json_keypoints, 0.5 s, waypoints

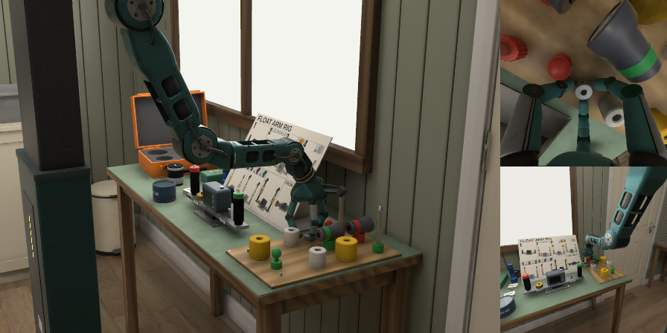R 530 -26 17, -4 -13 -99, -98 -17 6, 36, tips 0 -26 152, 23 13 152, -23 13 152. Base. Camera -345 -1297 635, 46 85 -27, 88 -48 0
{"arm": {"points": [534.8, -10.3, 135.9, 557.6, -20.7, 15.2, 502.2, -30.5, 18.8], "thumb": [0.0, -26.2, 152.0], "index": [23.2, 13.4, 152.1], "middle": [-23.0, 13.3, 152.0]}, "base": [0.0, 0.0, 0.000]}

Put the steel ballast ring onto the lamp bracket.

{"arm": {"points": [534.8, -8.9, 132.8, 543.0, -22.7, 13.0, 514.9, -27.9, 15.1], "thumb": [0.0, -10.8, 148.4], "index": [5.7, 3.4, 146.2], "middle": [-5.5, 3.8, 146.7]}}
